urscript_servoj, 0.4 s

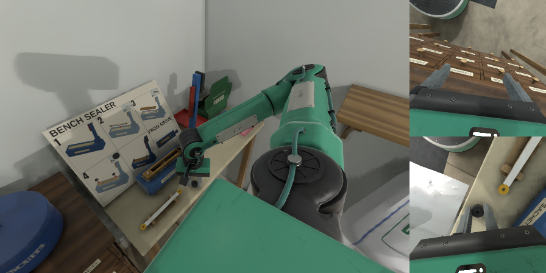R joints 73 83 -103 132 -112 70 -68, 358 -380 21, -1 0 -100, 86 51 -1, 24. L joints 7 85 -10 130 84 -90 41, 396 421 148, 0 0 -100, 0 100 0, 110. Torso joints 630. Base. Head -56 43. Camera 109 -69 628, 40 -61 -68, -83 -56 1
servoj([1.2730, 1.4567, -1.7995, 2.3095, -1.9620, 1.2173, -1.1824]) # right
rq_move(200) # right
servoj([0.1247, 1.4919, -0.1817, 2.2750, 1.4716, -1.5741, 0.7151]) # left
rq_move(0) # left
set_torso([0.630])
set_base([0.000, 0.000, 0.0000])
set_head([-0.9788, 0.7444])

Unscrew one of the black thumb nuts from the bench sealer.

servoj([1.2625, 1.4512, -1.8046, 2.3014, -1.9744, 1.2053, -1.1816]) # right
rq_move(213) # right
set_head([-0.9773, 0.7447])
